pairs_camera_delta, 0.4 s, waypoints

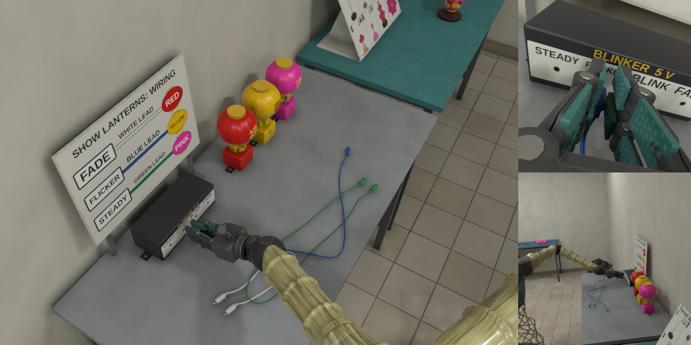R -165 155 1304, -81 -16 56, 52 -63 57, 11. Base. Camera 1142, 1 -66 -75

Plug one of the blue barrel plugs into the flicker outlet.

position x=-10 y=-5 z=+5 rotation rx=-0.1 ry=+0.8 rz=+0.0 grip=-5 | base forward=+0 left=+0 turn_left=+0.0
